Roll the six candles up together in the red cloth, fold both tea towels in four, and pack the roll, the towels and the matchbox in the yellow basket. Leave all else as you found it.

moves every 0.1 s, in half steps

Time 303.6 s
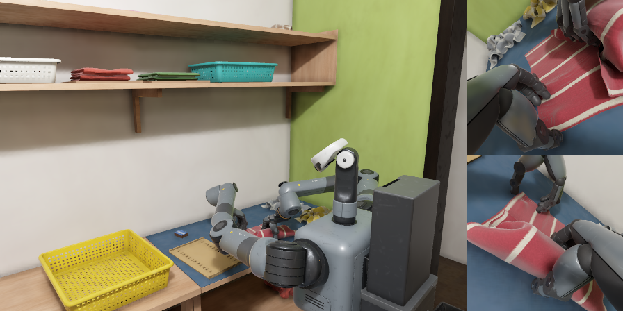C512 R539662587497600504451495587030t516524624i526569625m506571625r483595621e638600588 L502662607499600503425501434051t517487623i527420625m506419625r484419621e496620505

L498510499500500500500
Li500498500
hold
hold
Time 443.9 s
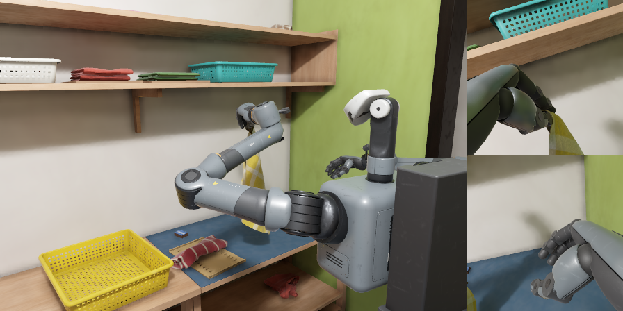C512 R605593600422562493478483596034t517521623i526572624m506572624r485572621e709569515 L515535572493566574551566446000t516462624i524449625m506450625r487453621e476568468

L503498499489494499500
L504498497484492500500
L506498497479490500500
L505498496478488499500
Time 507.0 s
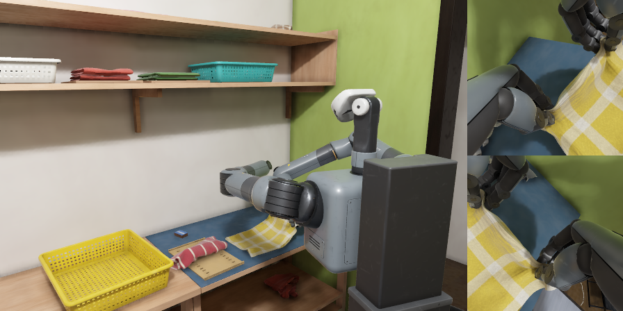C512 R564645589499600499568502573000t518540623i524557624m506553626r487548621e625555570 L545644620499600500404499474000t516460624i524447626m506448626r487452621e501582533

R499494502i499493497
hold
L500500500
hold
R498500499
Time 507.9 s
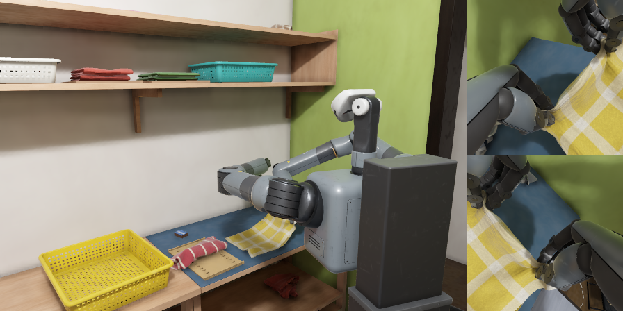C512 R563642589499600498566502575000t518541623i524558624m506553626r487548621e625553569 L544641620500600500404499472000t516460624i524447626m506448626r487452621e499581532

R486466492500498500500 L483466493500498500500
R485462494500498500500 L482460490500496500500
R485456494500496500500 L480456491
R483450493 L480452491500498500500e483472489
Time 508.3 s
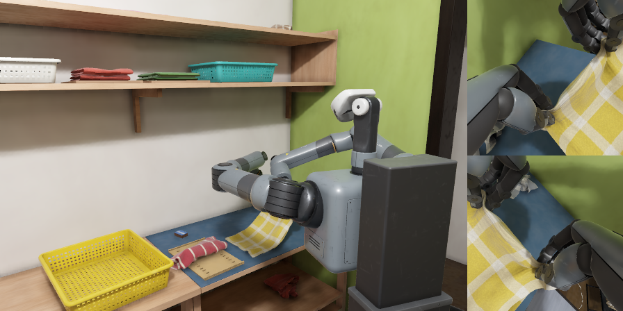C512 R559633587499600499564502576000t518541623i524558624m506553626r487548621e625550568 L540632618500600500405500470000t516460624i524447626m506448626r487452621e495577529

R483448493501498498500 L480448491498496499500
R482448495500496500500 L479446493
R486446497500496500500 L482446495500498500500
R489446499 L486446497500498500500
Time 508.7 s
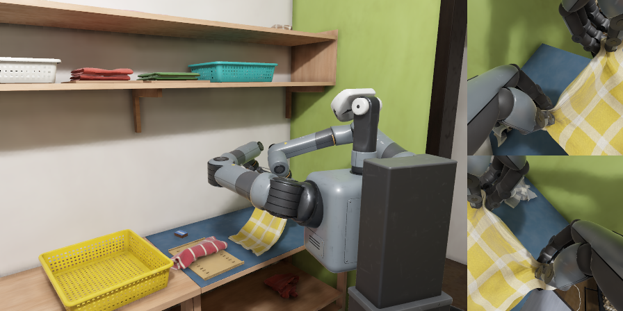C512 R556622587499600499563502578000t519541623i524558624m506553626r487548621e624544566 L536622617500600500405500468000t516460624i524447626m506448626r487452621e491571526

R491448500500498500500 L488448498500498500500
R495448502 L491448500500496500500
R498452504500498500500 L495450502e504470500
R499454506500498500500 L497454505e509472500
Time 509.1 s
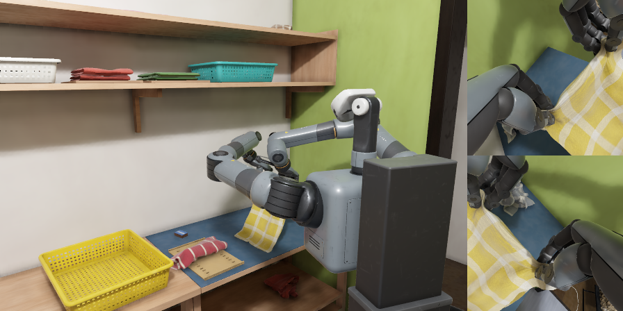C512 R555610587499600499561502579000t519541623i524558624m506553626r487548621e625540564 L534609617500600500406500466000t516460624i524447626m506448626r487452621e491566525

R502456508500498500500 L499458506500498500500
R504460509500498500500 L502460508
R505464507500498500500 L503462506499498502500
R507466508500498500500 L503466506
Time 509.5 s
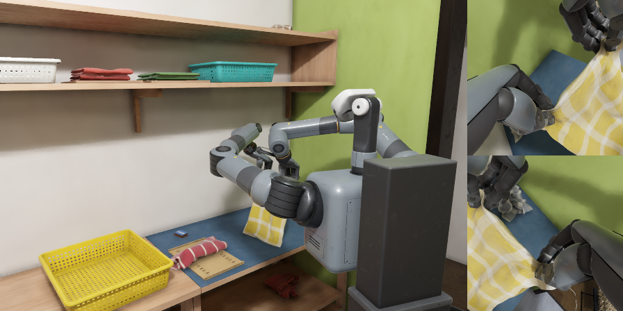C512 R556601589499600499560502580000t519541623i524558624m506553626r487548621e628537563 L534600618499600499407499464000t516460624i524447626m506448626r487452621e493562527

R507470508500498500500 L505470507500498500500
R507474508500498500500 L507476508
R505480507500498500500 L505480507500498500500
R506484506 L504482505
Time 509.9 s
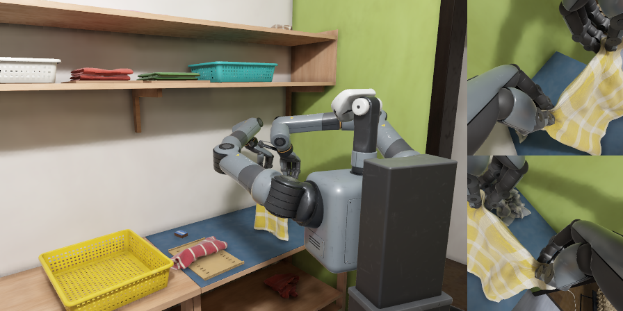C512 R557596591499600499559502581000t519541623i524558624m506553626r487548621e630535562 L535595620500600499407499463000t516460624i524447626m506448626r487452621e496560528

R505488503500498500500 L504488505500498500500
R504492502 L503492504
L502496501502498501500
hold
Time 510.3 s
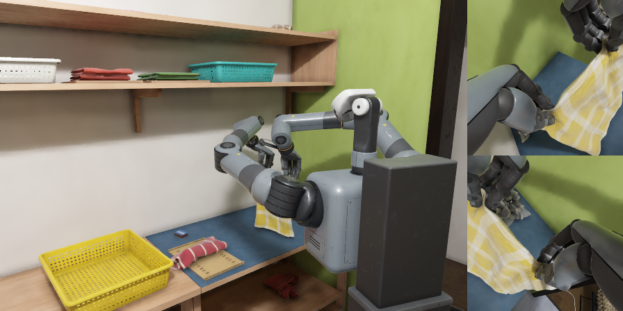C512 R558595591499600499558502581000t519541623i524558624m506553626r487548621e631534562 L536594620499600500408499462000t516460624i524447626m506448626r487452621e497559528

hold
hold
hold
hold
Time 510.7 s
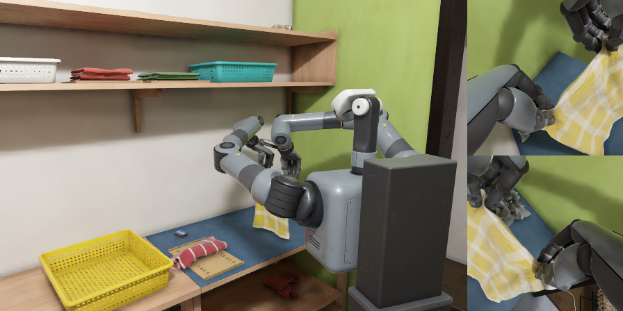C512 R558595591499600499558502581000t519541623i524558624m506553626r487548621e631534562 L536594620499600500408499462000t516460624i524447626m506448626r487452621e497559528

hold
hold
hold
hold
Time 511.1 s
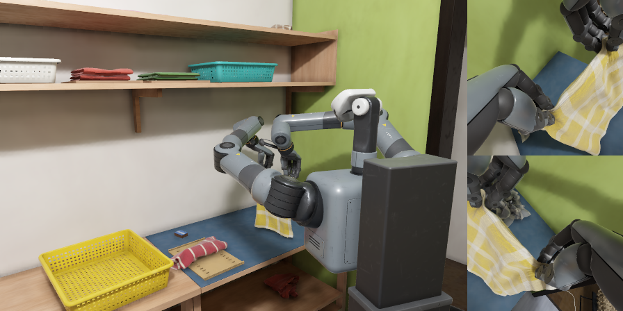C512 R557595591499600499558502581000t519541623i524558624m506553626r487548621e631534562 L536594620499600500408499462000t516460624i524447626m506448626r487452621e497559528

hold
hold
hold
hold
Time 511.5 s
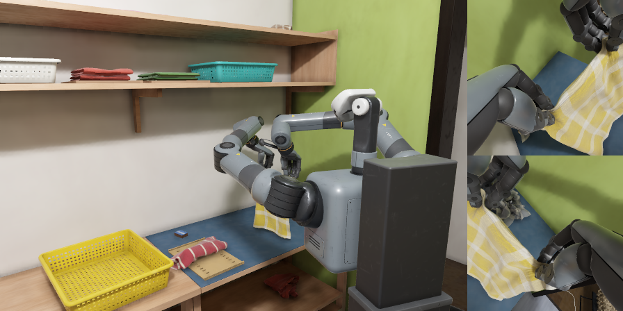C512 R558595591499600499558502581000t519541623i524558624m506553626r487548621e631534562 L536594620499600500408499462000t516460624i524447626m506448626r487452621e497559528

hold
hold
hold
hold
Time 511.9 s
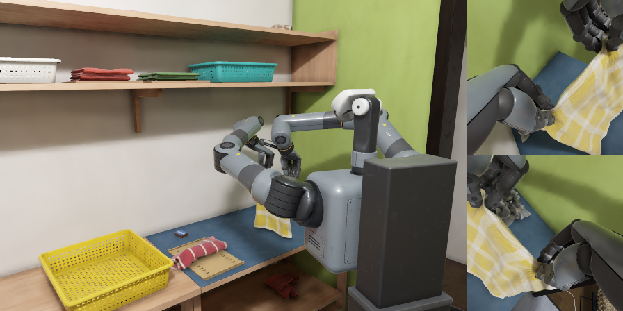C512 R558595591499600499558502581000t519541623i524558624m506553626r487548621e631534562 L536594620499600500408499462000t516460624i524447626m506448626r487452621e497559528

hold
hold
hold
hold
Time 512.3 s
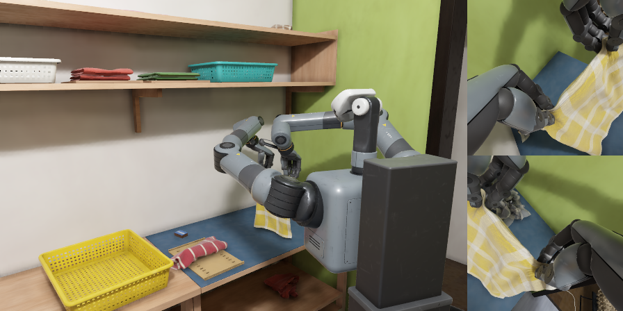C512 R558595591499600499558502581000t519541623i524558624m506553626r487548621e631534562 L536594620499600500408499462000t516460624i524447626m506448626r487452621e497559528

hold
hold
hold
R502498501503500495500 L502498501503500495500
R504494502507500492500 L504494502505500491500
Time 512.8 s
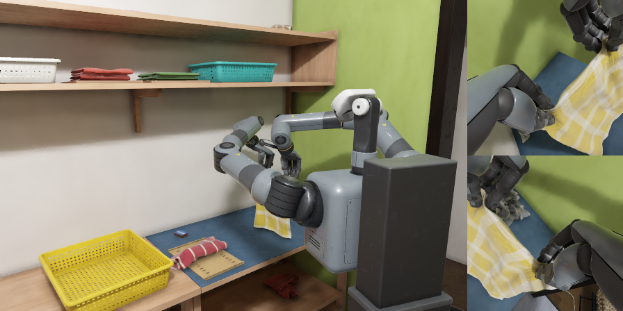C512 R558595592500600499558500581000t519541623i524558624m506553626r487548621e630534561 L536594621501600501408501462000t516460624i524447626m506448626r487452621e496560528

R505490503508500490500 L505492503508500490500
R507488504508500489500 L507488504508500489500
R509488505508500489500e490482485 L509486505508500490500
R508486507508500490500e492478482 L509488505508500490500
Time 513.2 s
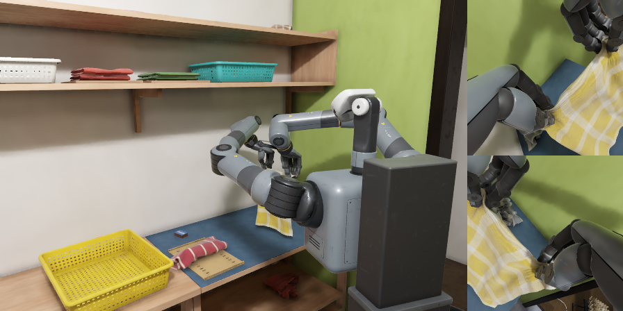C512 R559593593507600505558492581000t519541623i524558624m506553626r487548621e628531559 L537592621508600506408509462000t516460624i524447626m506448626r487452621e494561527

R507488504507500492500e491482484 L507490504507500492500
R502490501506500494500e488484484 L502490501507500492500
R496494495504500493500t500516494e484486484 L497494496504500493500
R489498492503500495500e481488485 L490498490503500495500
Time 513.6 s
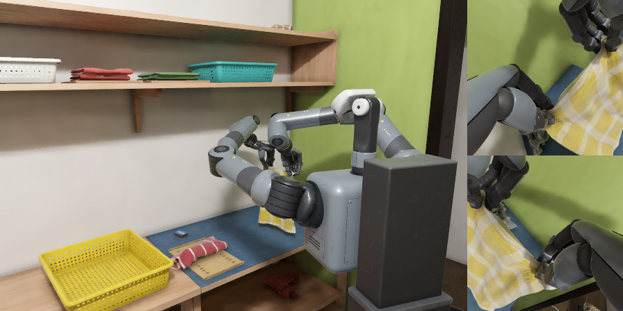C512 R560590593514599509557484580000t519541623i524558624m506553626r487548621e625528556 L538589622514598511409517463000t516460624i524447626m506448626r487452621e492562526

R484502487e478490486 L484502487
R479504484e477494487 L479506484
R477508480 L476508482
R475510479 L475510479e478500479
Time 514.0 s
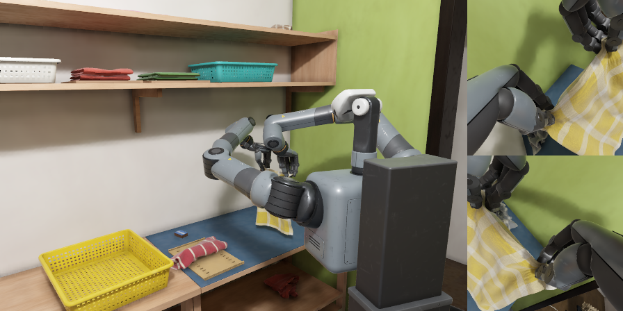C512 R556591590515598510557483580000t519541623i524558624m506553626r487548621e620527553 L534590619515598512409518463000t516460624i524447626m506448626r487452621e488563522

R471514477499498502500 L471512477498500504500e479498479
R471514477498500504500 L470514476e480498482
R471514477497500505500 L471514477496500503500
R471514477497500505500 L473514478495500504500
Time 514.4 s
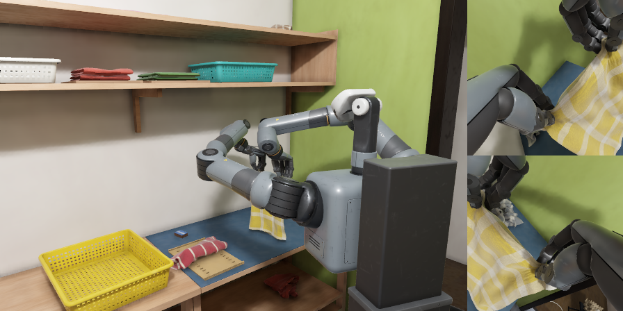C512 R549594585512599509557486581000t519541623i524558624m506553626r487548621e615529553 L528593614513599510409516463000t516460624i524447626m506448626r487452621e483563517

R473514478495500504500 L473514478494500506500
R475516479494500506500 L473516478494500506500
R475518479496500507500 L473518478494500506500
R475520479496500507500 L475518479494502506500
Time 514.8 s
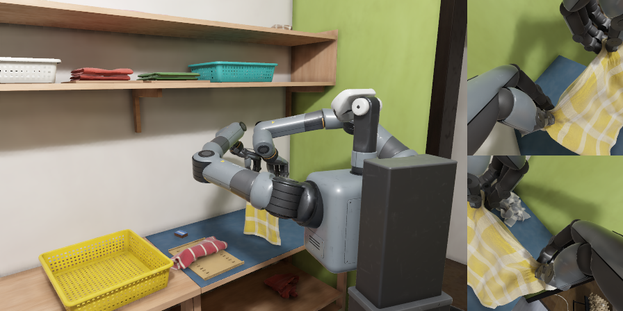C512 R544597581509599506558490581000t519541623i524558624m506553626r487548621e611531552 L522597610509599507408511462000t516460624i524447626m506448626r487452621e480563513

R475520479493500508500 L475520479493500508500
R475522479492500510500 L475522479493500508500
R475526479492500510500 L475524479493500508500
R474528481492500510500 L473528478492500510500
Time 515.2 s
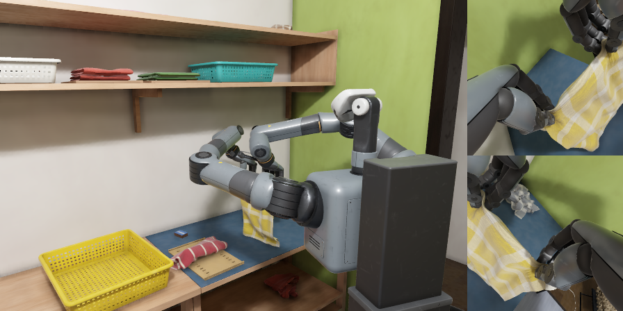C512 R538603576502600501558498581000t519541623i524558624m506553626r487548621e608534553 L515602604503600502408504462000t516460624i524447626m506448626r487452621e478564511

R472530480492500510500 L473530478492500510500e492498489
R473532478492500510500 L473530478492500510500e493496487
R473532478494500511500 L475530479494500511500
R475534479494498511500 L473532478492500510500
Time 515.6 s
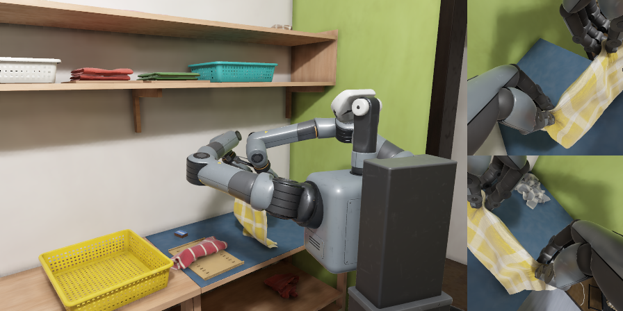C512 R531610571495600495558507581000t519541623i524558624m506553626r487548621e605539554 L509609600496600497408495462000t516460624i524447626m506448626r487452621e476564508

R475534479492500510500 L473534478492500510500
R475534479493500508500 L474534481493500508500
R475532479493500508500 L474532481493500508500
R475532479493500508500 L475530479493500508500
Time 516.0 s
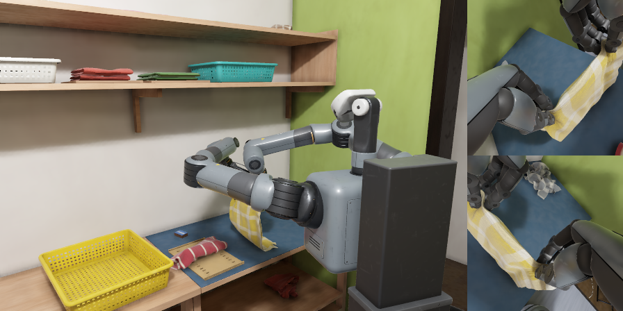C512 R525618566489599490558514581000t519541623i524558624m506553626r487548621e602544555 L503616595489599491408487462000t516460624i524447626m506448626r487452621e475566506

R475530479496500507500 L478530479496500507500
R477530480496500507500 L477530480496500507500
R477526483496500507500 L476526482494500506500
R481524485495500504500 L479524484495500504500
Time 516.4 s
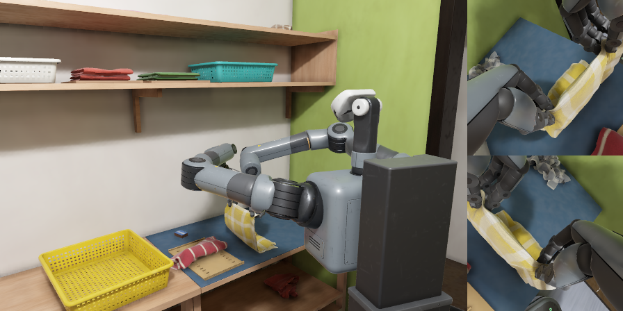C512 R520624562484598487557520580000t519541623i524558624m506553626r487548621e598548554 L497623591484598488409481463000t516460624i524447626m506448626r487452621e473567503

R484522487495500504500 L483522486497500505500
R484520487497500505500 L484520487497500505500e497498494
R487516491497500505500 L488514489497500505500e498494495
R490514492497500505500 L490510492495500504500
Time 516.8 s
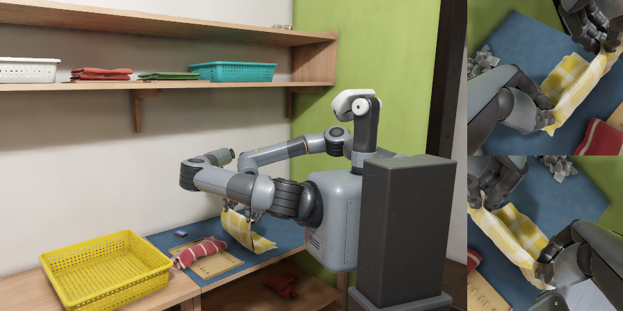C512 R516628559480597484556524579000t518541623i524558624m506553626r487548621e596551554 L494627588481597485410477463000t516460624i524447626m506448626r487452621e472567501

R494510494497500505500 L494508494495500504500
R497504496495500504500 L496506498497500505500
R498502499
R500500500499500502500
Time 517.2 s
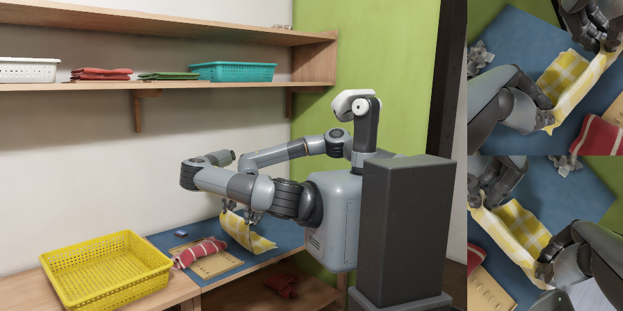C512 R515630558478596482555528578000t518541623i524558624m506553626r487548621e596552555 L492629587478596483411473464000t516460624i524447626m506448626r487452621e473567502

hold
hold
hold
L499498497
R501498498 L499494497
